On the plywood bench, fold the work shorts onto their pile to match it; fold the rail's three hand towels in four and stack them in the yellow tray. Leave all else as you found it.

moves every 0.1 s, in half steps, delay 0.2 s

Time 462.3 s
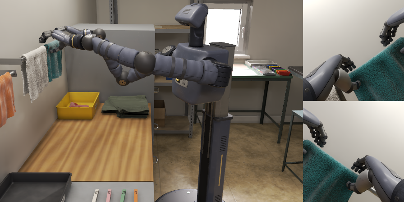C519 R376556653420557482444418488042t515518624i521575625m504575625r488576622l472578609e459617692 L376556611420557516556582489043t515482624i521425625m504424625r488424622l472422610e494564556

Ri500496500r500495500l500495500 Li500504500m500505500r500505500
Rt500505500i500496500m500495500r500495500l500495500 Lt500496500i500504500m500505500r500505500l500503500
Rt500501500i500501500m500501500r500496500l500496500 Lt500499500i500501500m500501500r500504500l500504500
Rt500504499i500498500m500499500r500496500l500496500 Lt500496500i500501500m500501500r500504500l500506500
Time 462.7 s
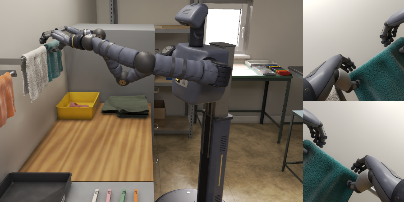C519 R376556653420557482444418488034t515523624i521572625m504571625r488571622l472573609e459617692 L376556611420557516556582489035t515478624i521428625m504429625r488429622l472425610e494564556

Rt500501500i500497500m500499500r499500500l500499500 Lt500499500i500502500m500501500r500501500l500502500
Rt500502500i500499500m500499500r500498500l500498500 Lt500498500i500501500r500503500l500504500
Rt500507499i500497500m500498500r500498500l500498500 Lt500494499i500504499m500503499r500503500l500504500
Rt500501500i500499500m500499500 Lt500499500i500501500m500501500r500502500l500503500
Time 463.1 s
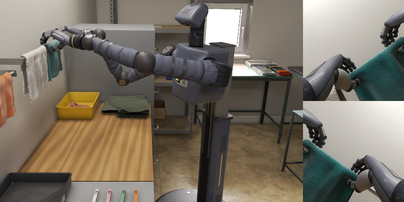C519 R376556653420557482444418488031t515524624i521570625m504570625r487569622l472570609e459617692 L376556611420557516556582489032t515477624i521430625m504430625r488432622l472429610e494564556

Rt500505499i500497500m500498500r500498500l500498500 Lt500495500i500502500m500501500r500502500l500502500
Rt500503500i500496500m500496500r500495500l500495500 Lt500498501i500502501m500504501r500505500l500506500
Rm500496500r500495500l500495500 Lt500497500i500503500
Rt500503500i500496500m500496500r500495500l500494500 Lt500495500i500504500m500505500r500505500l500507500
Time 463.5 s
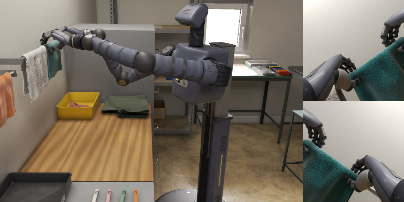C519 R376556653420557482444418488026t515527624i521567625m504568625r487565622l472567609e459617692 L376556611420557516556582489026t515473624i521432625m504432625r488436622l472434610e494564556

Rt500504500i500496500m500496500r500495500l500494500 Lt500494500i500505500m500506500r500505500l500506500
Rt500505500i500496500m500496500r500495500l500494500 Lm500506500r500506500l501506500
Ri500495500m500495500r500494500l500494500 Lt500498500i500505500m500506500r500506500l501507499
Rt500501500i500494500m500495500r500493499l500494500 Lt500498499i500506500m500507499r500507499l500506499
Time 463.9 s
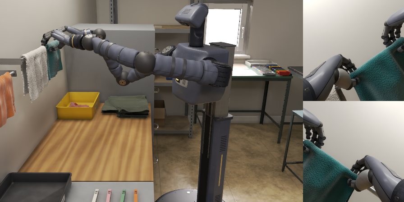C519 R376556653420557482444418488021t515527625i521564626m504563625r487559622l472559609e459617692 L376556611420557516556582489021t515473625i521436626m504438626r487441622l472442610e494564556

Ri500493499m500495500r500492499l500494500 Li500507500m500507499r500508499l500506500
Rt500502499i500492499m500494500r501496499l500494500 Li500508499m500505499r500503499l500504500
Ri500496499m500494499 Li500509499m500502498
Ri500497499m500493499 Lt500491499i499506498m500504498r501505498l500498500
